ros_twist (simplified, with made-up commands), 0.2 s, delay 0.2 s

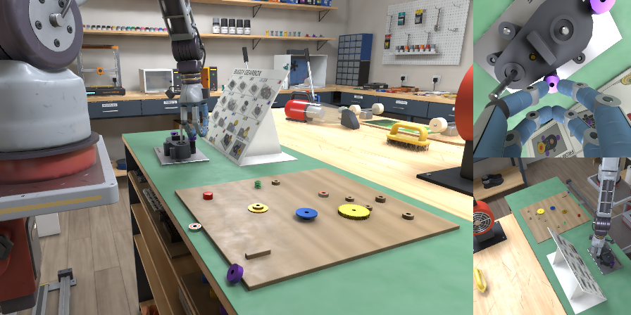R 602 438 77, 7 -3 -100, 67 74 3, 8, tips 17 -11 146, 18 14 147, -18 4 146, -18 -6 145. Base. Camera 288 -566 289, 39 88 -27, 91 -41 0

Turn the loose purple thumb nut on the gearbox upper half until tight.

twist: {linear: {x: 0.014, y: 0.021, z: 0.006}, angular: {x: 0.00, y: 0.01, z: 1.41}}
gripper: {position: 0.010}
thumb: {thumb_x: 0.001, thumb_y: -0.065, thumb_z: 0.020}
index: {index_x: 0.000, index_y: 0.078, index_z: 0.028}
middle: {middle_x: 0.000, middle_y: 0.092, middle_z: 0.033}
ring: {ring_x: 0.000, ring_y: -0.087, ring_z: 0.030}
cmd_vel: {linear: {x: 0.000, y: 0.000}, angular: {z: 0.00}}
